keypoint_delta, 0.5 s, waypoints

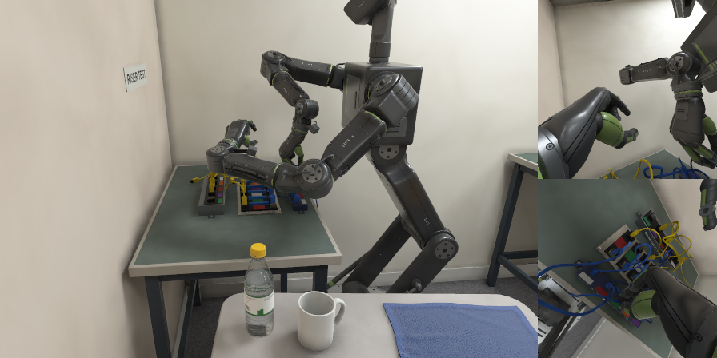R 101 430 1249, 33 91 25, -91 38 -17, 0, tips 15 36 125, 24 48 125, 6 50 127, -10 40 57, -22 41 52. L -53 295 1212, 45 38 81, 2 90 -43, 16, tips 15 -25 124, 15 -69 125, 6 -43 74, -10 -40 66, -22 -39 59. Base. Camera 553, 0 35 94, 100 1 0

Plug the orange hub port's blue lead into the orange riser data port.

R499502529514478537519484530t502520493i498493497m499489494r500502499l500500500 L500500500500496503500504499t500500500i500500500m500500500r500500500l500500500 B500500500
